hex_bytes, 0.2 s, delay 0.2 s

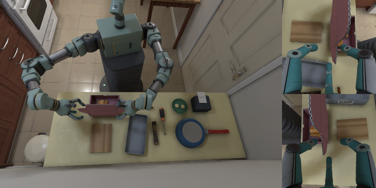R -284 896 263, 53 84 7, -42 34 -84, 68, tips 0 -42 147, 36 21 147, -36 21 147. L -33 896 270, -54 84 4, -47 -34 82, 68, tips 0 42 146, 36 -21 146, -36 -21 146. Base. Camera 1079, 9 91 40, 99 -10 0

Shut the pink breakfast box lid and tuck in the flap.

8008068047C181392D8578008008008008008008008008007F67F58078588036C9863800800800800800800800800800800800800
